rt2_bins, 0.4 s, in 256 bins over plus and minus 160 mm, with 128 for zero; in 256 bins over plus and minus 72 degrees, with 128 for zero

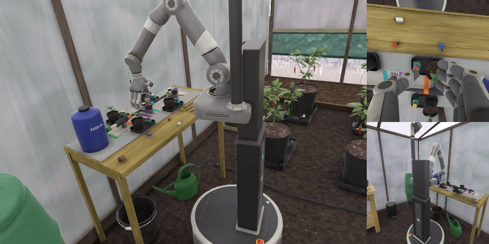R 546 14 169, 0 -1 -100, 18 98 -1, 44, tips 0 -34 176, 30 32 178, 0 33 178, -30 32 178. Base. Camera -314 1226 794, 39 -79 -47, -91 -39 -11

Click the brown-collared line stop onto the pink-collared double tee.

0 120 202 119 128 127 155 182 128 128 128 128 128 128 128 128 128 128 128 128 128 128 128
